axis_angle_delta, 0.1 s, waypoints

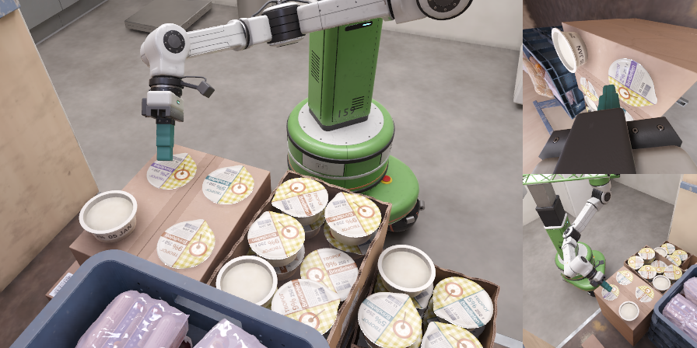R 392 -659 433, 64 -30 -71, -64 30 -71, 0. Camera 1113 -672 1036, -69 20 -70, 34 94 -6

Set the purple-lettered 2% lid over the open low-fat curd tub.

position: 0.1 0.0 0.1; rotation: -0.65 0.19 -0.74 0.3
